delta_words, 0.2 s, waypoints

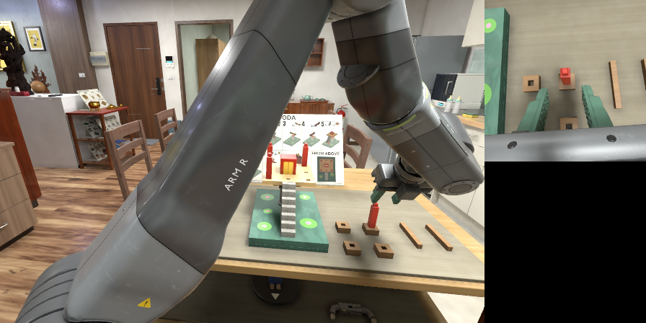R 355 297 545, 6 82 56, 99 0 -10, 40. Base. Camera 1299, 0 34 94, 100 0 0

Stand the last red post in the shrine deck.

R right 1 down 8 away 5 tipaway 0 B500500500
